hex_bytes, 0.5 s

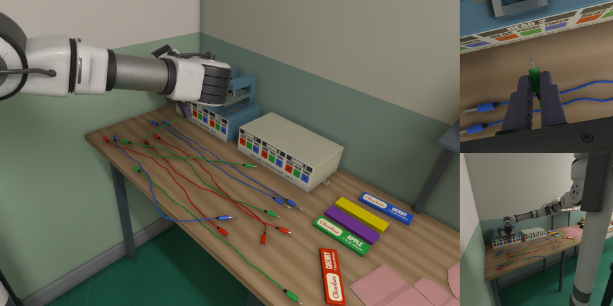R -114 555 1007, 25 94 25, 71 0 -70, 10. Base. Camera 631, 4 58 82, 100 -6 0

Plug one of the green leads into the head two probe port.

85B83C9228037FC83DFEE800800800
